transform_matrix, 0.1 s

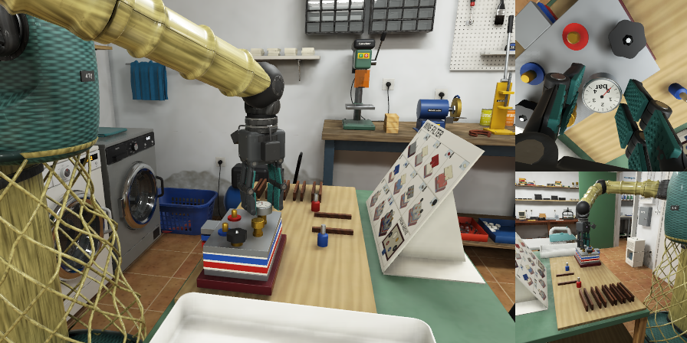R 700 -238 1004, 1 -1 -100, 84 55 0, 47. Base. Camera 793 -949 1266, -14 95 -27, 99 14 0
matrix: -0.550 0.835 0.009 0.700 0.835 0.550 -0.009 -0.238 -0.012 0.003 -1.000 1.004; gripper: 0.047
base: 0.000 0.000 0.000

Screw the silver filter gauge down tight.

matrix: -0.828 0.561 0.009 0.700 0.561 0.828 -0.008 -0.237 -0.012 -0.002 -1.000 1.005; gripper: 0.030
